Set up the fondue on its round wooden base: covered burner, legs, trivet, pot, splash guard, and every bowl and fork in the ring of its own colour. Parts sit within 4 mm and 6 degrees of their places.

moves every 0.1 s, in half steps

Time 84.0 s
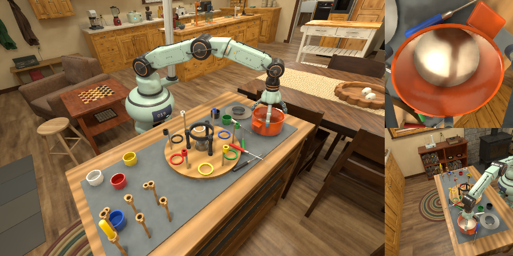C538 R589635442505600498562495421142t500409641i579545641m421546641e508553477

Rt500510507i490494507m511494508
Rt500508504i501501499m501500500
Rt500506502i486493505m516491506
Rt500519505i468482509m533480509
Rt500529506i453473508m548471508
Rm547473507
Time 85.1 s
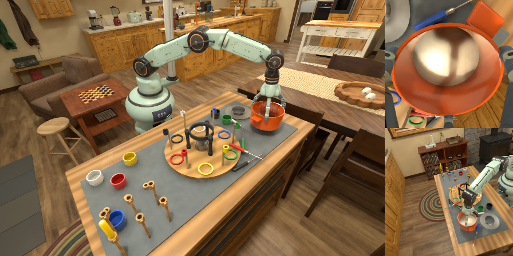C538 R584622441505600498562495421142t500415644i575542644m426542644e503541477

R422414482500504500500
R417424479
R415430475500504500500
R412436468
R410438463501504503500
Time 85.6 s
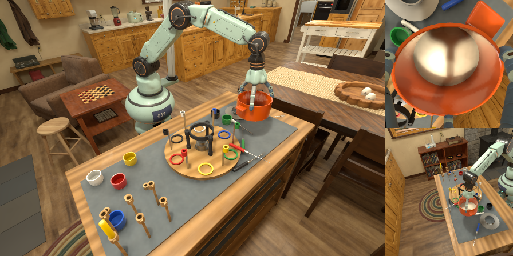C538 R562604435506600497559494420142t500415644i575542644m426542644e485517477

R411444458
R411452454499502502500
R410462448500504500500
R408472447
R404486450499504502500
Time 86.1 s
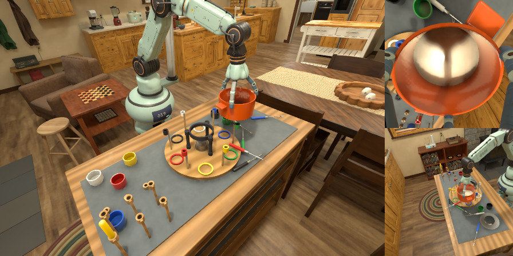C538 R537593423506600498557495418142t500415644i575542644m426542644e469506476

R401500455499504502500
R399508458
R398512460501502503500
R405512464
R418510470500502500500
